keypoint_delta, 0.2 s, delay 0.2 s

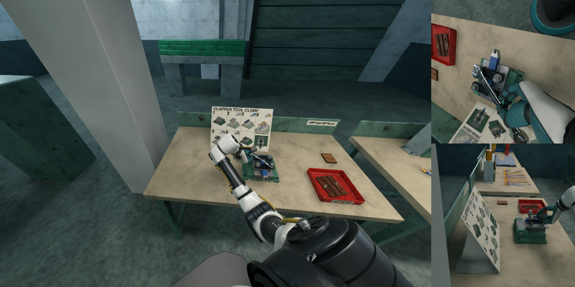R 186 542 575, 57 26 78, 9 92 -37, 0, tips 24 50 118, 28 69 125, 8 58 121, -10 40 67, -22 39 59. Base. Camera 1568, 0 65 76, 100 0 0

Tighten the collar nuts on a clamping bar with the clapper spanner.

R500500515514497491513497491t495515491i499490498m498489495r500500500l500500500 B500500500
